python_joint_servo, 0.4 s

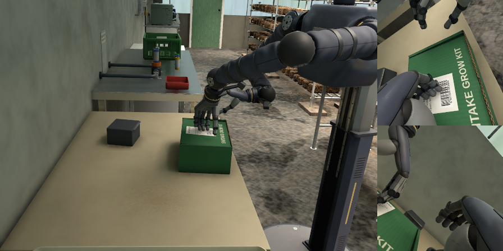R joints 13 52 -76 129 -62 -89 92, 411 -217 966, 72 -24 -65, 67 -4 74, 44, tips 15 17 125, 21 76 125, 4 76 125, -12 77 122, -27 79 109. L joints 88 9 -116 80 105 -40 -26, 495 -64 930, 0 20 -98, -2 98 20, 70, tips 15 -4 125, 21 -90 125, 3 -89 125, -13 -90 121, -28 -92 108. Torso joints 797. Base. Camera 955 1044 1406, -30 -88 -36, -95 30 4
right.servo_j([0.224, 0.913, -1.335, 2.257, -1.085, -1.549, 1.599])
right.gripper.move(0.044)
right.move_thumb(0.015, 0.017, 0.125)
right.move_index(0.021, 0.076, 0.125)
right.move_middle(0.004, 0.076, 0.125)
right.move_ring(-0.012, 0.077, 0.122)
right.move_little(-0.027, 0.079, 0.109)
left.servo_j([1.534, 0.154, -2.020, 1.394, 1.824, -0.698, -0.449])
left.gripper.move(0.070)
left.move_thumb(0.015, -0.004, 0.125)
left.move_index(0.021, -0.090, 0.125)
left.move_middle(0.003, -0.089, 0.125)
left.move_ring(-0.013, -0.090, 0.121)
left.move_little(-0.028, -0.092, 0.108)
torso.move(0.797)
base.move(0.000, 0.000, 0.000)

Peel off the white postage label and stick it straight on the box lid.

right.servo_j([0.238, 1.314, -1.325, 2.334, -0.829, -1.262, 1.782])
left.servo_j([1.603, 0.206, -2.021, 1.500, 1.812, -0.714, -0.378])
left.gripper.move(0.071)
left.move_index(0.021, -0.089, 0.125)
left.move_middle(0.005, -0.091, 0.126)
left.move_ring(-0.012, -0.090, 0.121)
left.move_little(-0.028, -0.092, 0.109)
torso.move(0.796)
